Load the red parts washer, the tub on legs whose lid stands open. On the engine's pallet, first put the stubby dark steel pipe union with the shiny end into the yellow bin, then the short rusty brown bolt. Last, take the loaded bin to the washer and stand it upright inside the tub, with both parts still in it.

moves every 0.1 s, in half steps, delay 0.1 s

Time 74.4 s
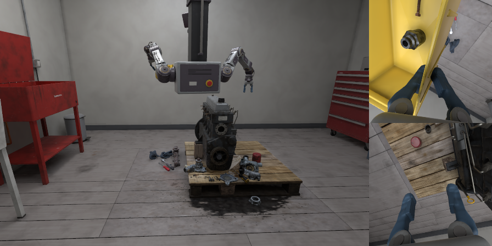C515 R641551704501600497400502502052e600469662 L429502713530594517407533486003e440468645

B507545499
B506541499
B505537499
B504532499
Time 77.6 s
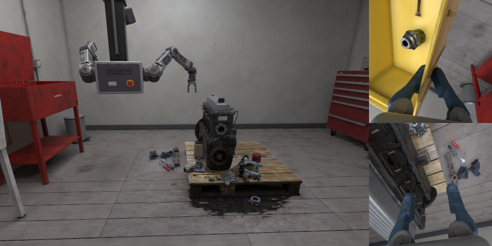C515 R505551696501600497400501504052e467469655 L294502708530594517406533487003e307468640

B511577499
B512577499
R498500501 B512577499
B511576499
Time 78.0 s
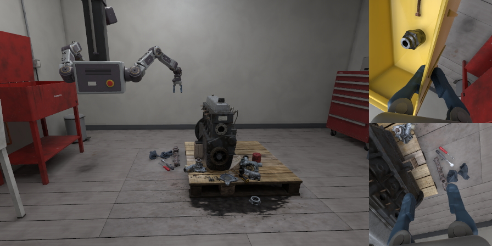C515 R476551694501600497400501504052e435469653 L265502707530594517406533488003e274468639

B511576499
B511575499
B511573499
B510571499
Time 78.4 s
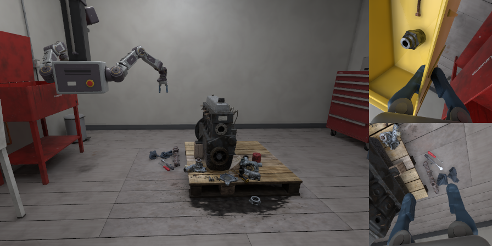C515 R444551693501600497400501504052e403468652 L234502706530594517406533488003e243468638

B510569499
B510567499
B510565499
B509562499
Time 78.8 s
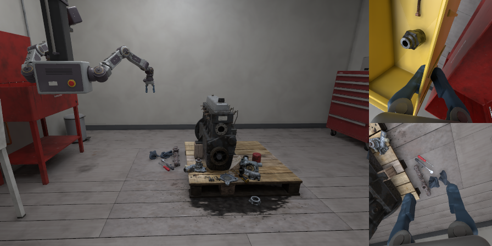C515 R416551692501600497400501505052e374468651 L205502705530594517406533488003e214468637

B508558499
B508555500
B508551500
B507548499
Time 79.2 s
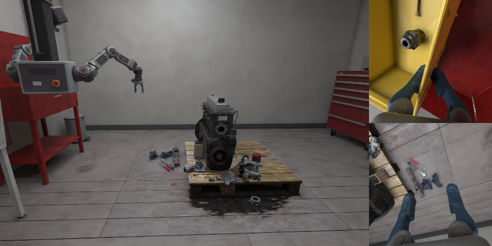C515 R392551691501600497400502505052e350468650 L182502705530594516406533488003e190468637

B506543499
B505539499
B505534500
B505530500
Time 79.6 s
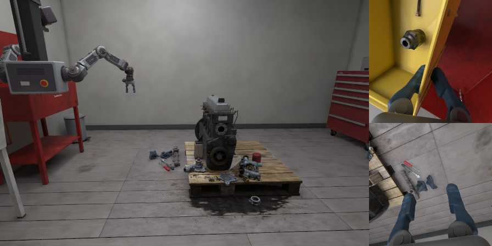C515 R376551690501600497400502505052e334468649 L165502704531594516406533488003e173468636

B504525500
B503520499
B502515500
B501511500
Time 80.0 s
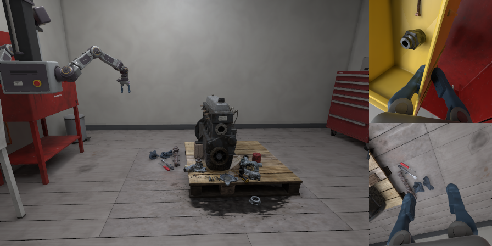C515 R367551689501600497400502505052e325468649 L156502704531594516406533488003e164468636

hold
hold
hold
hold
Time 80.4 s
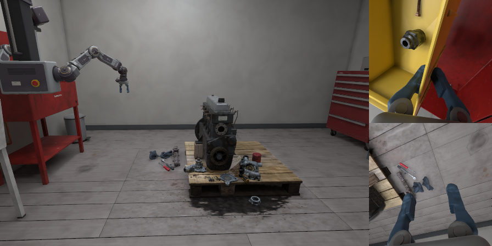C515 R366551689501600497400502505052e323468649 L155502704531594516406533488003e163468636

hold
hold
hold
L496500502
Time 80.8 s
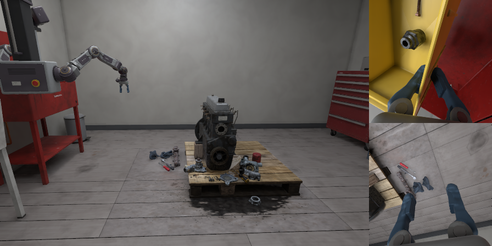C515 R366551689501600497400502505052e323468649 L155502704531594516406533488003e163468636

L481514507501502497500
L467534514499504498500
L468568525
L477600530498504496500
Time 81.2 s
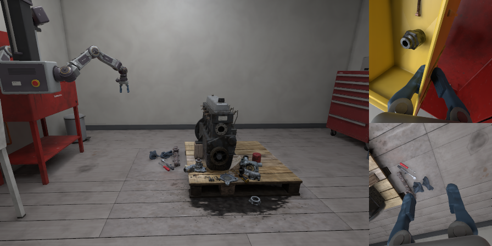C515 R365551689501600497400502505052e323468649 L151507706531594515406532490003e161472639

L490624530
L496632524
L499636516501502497500
L499636512
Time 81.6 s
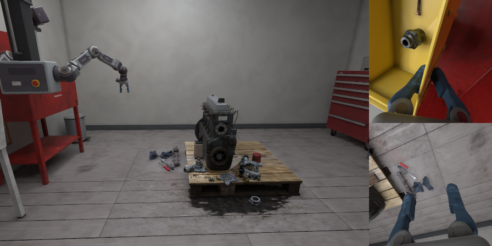C515 R366551689501600497400502505052e323468649 L149530711531594515406532491003e157481642

L499636507
L501634506
L502630504
L501624502
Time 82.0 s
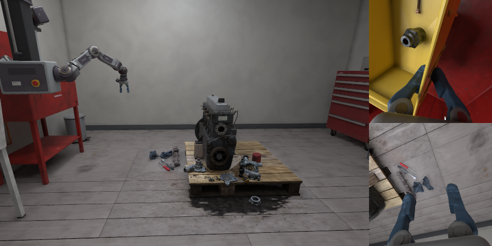C515 R366551689501600497400502505052e323468649 L149556712531594515406532491003e153490644

L500612500
L500600500
L500584500
L502572499
